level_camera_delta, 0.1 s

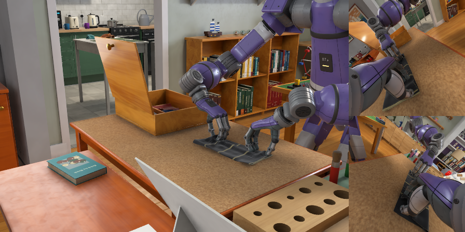R 154 441 1173, 7 99 -8, 68 -11 -72, 30, tips 15 25 124, 21 70 125, 4 70 125, -13 71 122. L 280 441 1040, -7 99 7, 68 10 -72, 30, tips 15 -25 124, 21 -70 125, 4 -70 125, -12 -70 121. Base. Camera 1239, 0 30 95, 100 1 0

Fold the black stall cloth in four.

R500501501500500500502t500498501i500500500m500500500r500500500 L501501499500500500503t500503501i500500500m500499500r500500500 B500500500
